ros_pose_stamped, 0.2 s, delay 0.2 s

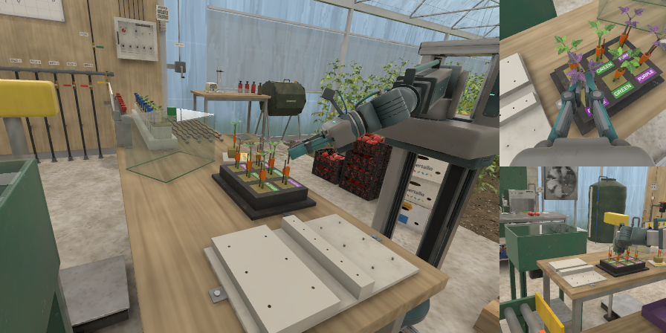R 714 79 998, 75 -42 -51, -50 -87 -2, 4. Camera 1099 543 1174, -46 -81 -35, -88 47 7
pose: {position: {x: 0.7135, y: 0.0794, z: 0.9979}, orientation: {x: 0.838, y: -0.228, z: 0.481, w: 0.120}}
gripper: {position: 0.0038}

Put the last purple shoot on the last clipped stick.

pose: {position: {x: 0.7066, y: 0.0726, z: 0.9958}, orientation: {x: 0.834, y: -0.228, z: 0.486, w: 0.126}}
gripper: {position: 0.0052}
